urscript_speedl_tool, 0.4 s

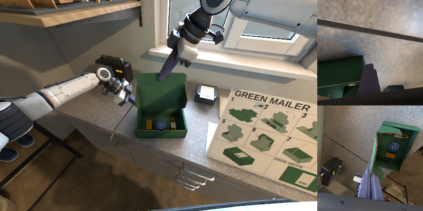R 12 236 378, -42 88 21, 0 24 -97, 2. L -85 464 415, 62 79 0, 0 0 100, 0. Base. Head -5 47. Camera 502, 0 73 68, 100 0 0

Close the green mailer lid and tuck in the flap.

speedl(in_tool([0.010, 0.042, 0.011, 0.88, 0.02, -0.41]), a=5) # right
rq_move(255) # right
speedl(in_tool([0.000, 0.000, 0.000, 0.00, 0.00, 0.00]), a=5) # left
rq_move(255) # left
set_base([0.000, 0.000, 0.000])
set_head([0.00, 0.00])
